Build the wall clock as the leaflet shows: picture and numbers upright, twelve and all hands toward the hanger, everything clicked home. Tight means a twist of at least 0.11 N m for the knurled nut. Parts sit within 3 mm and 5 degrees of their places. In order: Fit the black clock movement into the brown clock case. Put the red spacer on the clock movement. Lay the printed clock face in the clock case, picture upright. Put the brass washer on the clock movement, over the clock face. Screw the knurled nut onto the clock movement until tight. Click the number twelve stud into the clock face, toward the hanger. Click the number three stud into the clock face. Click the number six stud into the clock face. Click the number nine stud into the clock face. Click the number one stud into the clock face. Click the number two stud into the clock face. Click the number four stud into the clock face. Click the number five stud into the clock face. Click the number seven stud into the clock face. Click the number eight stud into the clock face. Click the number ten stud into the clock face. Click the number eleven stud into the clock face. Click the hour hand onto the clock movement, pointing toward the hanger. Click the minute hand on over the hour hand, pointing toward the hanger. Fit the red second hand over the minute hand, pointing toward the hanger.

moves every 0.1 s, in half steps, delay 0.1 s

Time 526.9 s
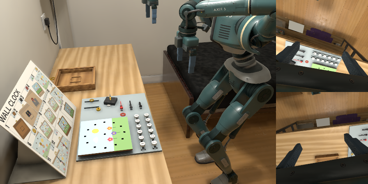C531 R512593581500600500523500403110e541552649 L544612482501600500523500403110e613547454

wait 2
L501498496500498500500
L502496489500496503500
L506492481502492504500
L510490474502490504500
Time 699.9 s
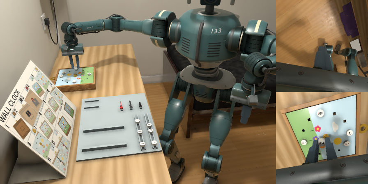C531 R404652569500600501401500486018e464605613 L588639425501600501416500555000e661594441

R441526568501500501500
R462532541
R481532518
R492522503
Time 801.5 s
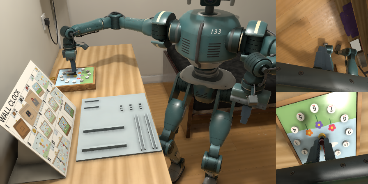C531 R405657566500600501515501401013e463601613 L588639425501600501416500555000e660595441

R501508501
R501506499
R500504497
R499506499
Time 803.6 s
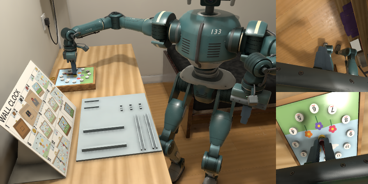C531 R405659566500600501515501401013e464601613 L588639425501600501416500555000e660595441

hold
hold
R500496500500500500513
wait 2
R500500500
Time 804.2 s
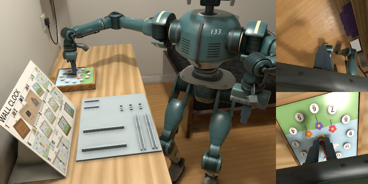C531 R405659566500600501515501401026e464601613 L588639425501600501416500555000e660595441

hold
hold
hold
R503486500500500500540 L500500500500500500540
R508468500500500500540 L500500500500500500540
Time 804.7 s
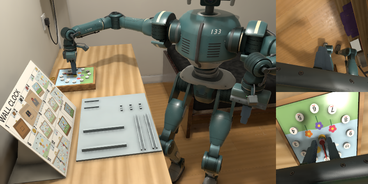C531 R405658566500600501515501401026e464601613 L588639425501600501416500555000e660595441

R514442502500500500540 L500500500500500500540
R519422504500500500540e506506505 L500500500500500500540
R521406504500500500540e503510503 L500500500500500500540
R524398503500500500537e497504497 L500500500500500500540
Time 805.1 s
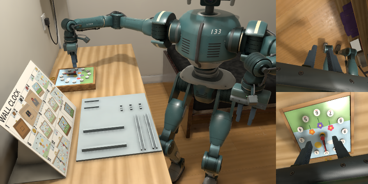C531 R409642567500600500515500401062e465602614 L588639425501600501416500555036e660595441

R524402503e496488496 L500500500500500500540e501498501
R521414504501500499500e494480495 L500502500500500500540e501496501
R517436502e496480493 L500500500500500500536e501496501
R511456500e496486493
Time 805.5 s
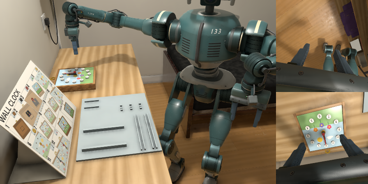C531 R413624567500600501515501401090e464599614 L588639425501600501416500555072e660594441

R506478500
hold
hold
hold
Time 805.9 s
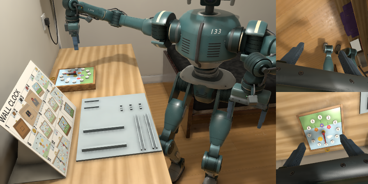C531 R414621567500600501515501401090e464598613 L588639425501600501416500555090e660594441

hold
hold
hold
hold
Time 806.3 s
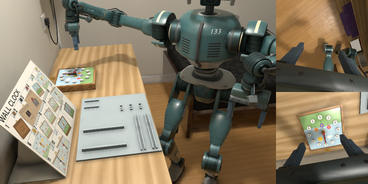C531 R414621567500600501515501401090e464598613 L588639425501600501416500555090e660594441

hold
hold
hold
hold
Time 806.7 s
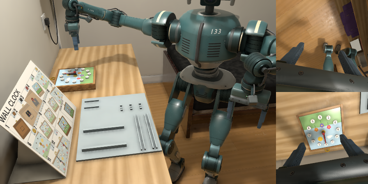C531 R414621567500600501515501401090e464598613 L588639425501600501416500555090e660594441

done
